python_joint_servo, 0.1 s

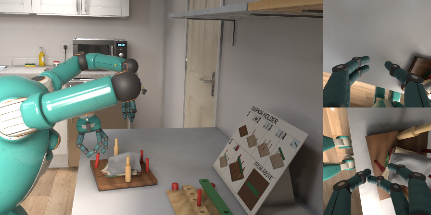R joints 133 43 -83 138 91 -79 125, 307 -7 85, 17 5 -98, 99 -2 17, 14, tips 0 -22 146, 12 32 147, -12 -14 135. L joints 128 90 -88 112 -72 89 -26, 471 290 144, -1 0 -100, 26 -97 0, 34, tips 0 26 146, 12 -25 147, -12 -25 146. Torso joints 358. Base. Camera 295 -1336 559, 19 96 -22, 98 -19 3
right.servo_j([2.321, 0.745, -1.452, 2.404, 1.596, -1.375, 2.181])
right.gripper.move(0.014)
right.move_thumb(0.000, -0.022, 0.146)
right.move_index(0.012, 0.032, 0.147)
right.move_middle(-0.012, -0.014, 0.135)
left.servo_j([2.238, 1.566, -1.541, 1.954, -1.261, 1.549, -0.452])
left.gripper.move(0.034)
left.move_thumb(0.000, 0.026, 0.146)
left.move_index(0.012, -0.025, 0.147)
left.move_middle(-0.012, -0.025, 0.146)
torso.move(0.358)
base.move(0.000, 0.000, 0.000)

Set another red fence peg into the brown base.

right.servo_j([2.336, 0.760, -1.430, 2.390, 1.633, -1.385, 2.155])
right.move_middle(-0.012, -0.014, 0.134)
left.move_thumb(0.000, 0.026, 0.145)
